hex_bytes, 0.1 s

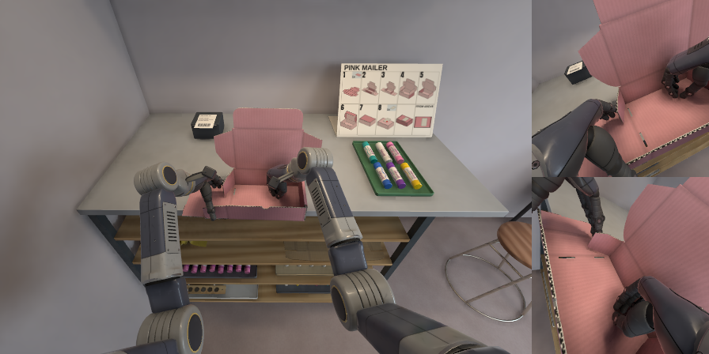R 36 561 536, -1 100 1, -59 -2 81, 3, tips 16 40 123, 21 56 124, 4 60 125, -13 60 122, -27 62 110. L -145 533 492, 34 94 2, -3 4 -100, 96, tips 16 26 117, 20 -109 123, 4 -106 126, -12 -107 122, -28 -105 102. Base. Head 0 42. Camera 1428, 0 67 74, 100 0 0

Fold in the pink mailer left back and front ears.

800800800800800800CEF7FB7F080780080080080080080080080080080080080080D7DD7FE7F78497F81287FA75982E80384080180084E80080084D80080683A81F800800800800800
